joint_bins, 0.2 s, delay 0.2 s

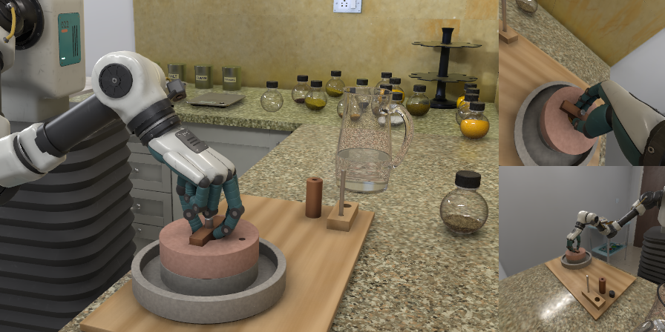R joints 27 42 102 35 -86 14, 534 -442 100, 2 -1 -100, 99 -13 3, 20, tips 16 30 124, 24 65 125, 6 65 124, -10 43 56, -22 42 51. Torso joints 314. Base. Camera 750 -1111 404, -22 93 -30, 97 24 1

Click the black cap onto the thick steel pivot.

140 126 130 131 114 124 68 128 125 128 128 130 128 128 130 128 128 126 131 128 128 130 128 128 128 128
